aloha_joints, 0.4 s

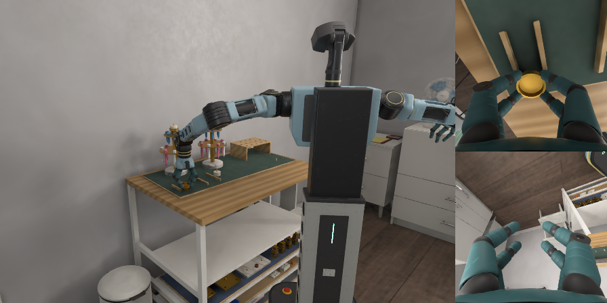R joints -43 78 54 74 -82 82 37, 400 -625 216, 37 18 -91, -45 90 0, 34, tips 18 -25 131, 19 25 131, -19 25 131, -19 -25 131. L joints 92 136 -119 99 83 -63 87, 96 623 43, 0 1 -100, 52 -85 -1, 25, tips 19 20 130, 19 -21 130, -19 -22 130, -19 21 130. Torso joints 735. Base. Camera -1276 296 606, 96 9 -28, 9 -100 0
[1.612, 2.376, -2.076, 1.732, 1.448, -1.102, 1.512, 0.23, 0.019, 0.020, 0.130, 0.019, -0.021, 0.130, -0.019, -0.022, 0.130, -0.019, 0.021, 0.130, -0.751, 1.356, 0.936, 1.294, -1.436, 1.427, 0.653, 0.30, 0.018, -0.025, 0.131, 0.019, 0.025, 0.131, -0.019, 0.025, 0.131, -0.019, -0.025, 0.131, 0.735, 0.000, 0.000, 0.000]

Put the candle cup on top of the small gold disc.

[1.571, 2.347, -1.940, 1.791, 1.488, -1.220, 1.630, 0.09, 0.018, 0.011, 0.127, 0.019, -0.005, 0.125, -0.019, -0.004, 0.124, -0.019, 0.004, 0.124, -0.751, 1.357, 0.935, 1.293, -1.435, 1.425, 0.653, 0.30, 0.018, -0.025, 0.131, 0.019, 0.025, 0.131, -0.019, 0.025, 0.131, -0.019, -0.025, 0.131, 0.735, 0.000, 0.000, 0.000]
